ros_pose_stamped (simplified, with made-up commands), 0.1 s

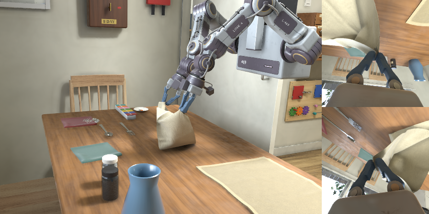R 471 -66 166, 54 -2 -84, -70 55 -46, 1. L 486 117 184, 39 -2 -92, 9 100 2, 2. Base. Camera 993 1073 463, -39 -89 -25, -92 39 3
right_pose: {position: {x: 0.4714, y: -0.0661, z: 0.1658}, orientation: {x: -0.453, y: 0.846, z: -0.140, w: 0.243}}
right_gripper: {position: 0.0014}
left_pose: {position: {x: 0.4864, y: 0.1173, z: 0.1838}, orientation: {x: 0.046, y: 0.979, z: -0.001, w: 0.200}}
left_gripper: {position: 0.0018}
base: {forward: 0.0000, left: 0.0000, turn_left: 0.000}

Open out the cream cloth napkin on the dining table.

right_pose: {position: {x: 0.5096, y: -0.0752, z: 0.1876}, orientation: {x: -0.502, y: 0.790, z: -0.198, w: 0.291}}
right_gripper: {position: 0.0003}
left_pose: {position: {x: 0.5181, y: 0.1269, z: 0.2032}, orientation: {x: 0.032, y: 0.963, z: 0.010, w: 0.267}}
left_gripper: {position: 0.0054}
base: {forward: -0.0002, left: 0.0003, turn_left: 0.000}
